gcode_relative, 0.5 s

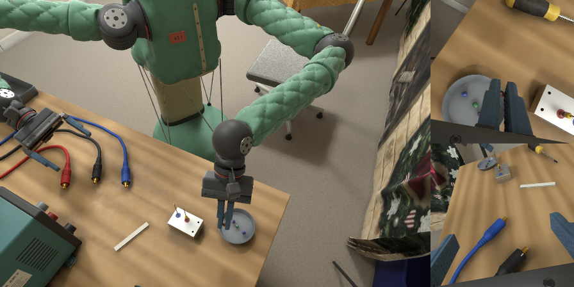R 534 -514 131, 73 54 -42, 57 -82 -8, 110. L 888 -241 75, 44 -35 -83, -62 -78 0, 7. Camera 1109 -353 704, -56 26 -79, 46 89 -4

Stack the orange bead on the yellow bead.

T1 G91 G1 X0.2 Y-0.1 Z-0.2
T2 G91 G1 X-57.0 Y-59.3 Z46.5 A0.0 B-0.1 C1.4 S4.3
